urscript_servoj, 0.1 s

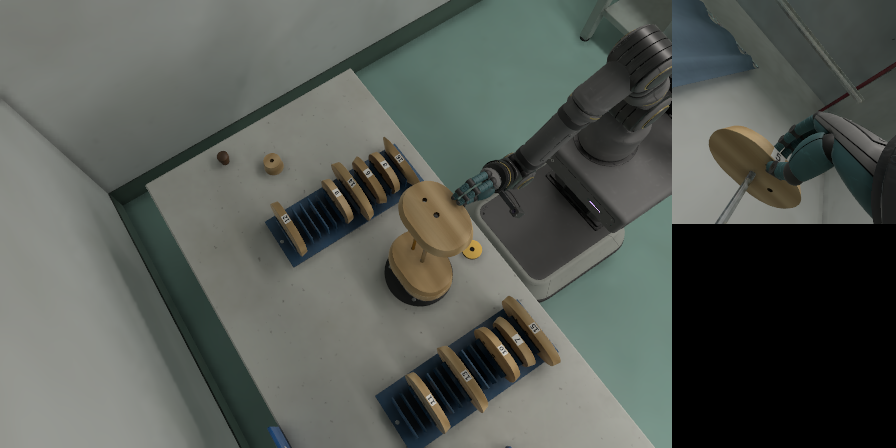R joints -2 21 -6 132 -3 -103 2, 539 -3 386, 100 1 4, -4 3 100, 13, tips 14 24 104, 18 49 105, 4 49 105. Torso joints 484. Base. Camera 896 233 1302, -15 -33 -93, -84 54 -6
servoj([-0.0292, 0.3749, -0.1049, 2.3046, -0.0564, -1.7930, 0.0436])
rq_move(215)
set_thumb([0.014, 0.024, 0.104])
set_index([0.018, 0.049, 0.105])
set_middle([0.004, 0.049, 0.105])
set_torso([0.484])
set_base([0.000, 0.000, 0.0000])

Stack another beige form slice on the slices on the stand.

servoj([-0.0277, 0.4527, -0.1037, 2.2948, -0.0563, -1.8574, 0.0371])
rq_move(255)
set_thumb([0.015, 0.041, 0.098])
set_index([0.017, 0.039, 0.101])
set_middle([0.004, 0.042, 0.102])
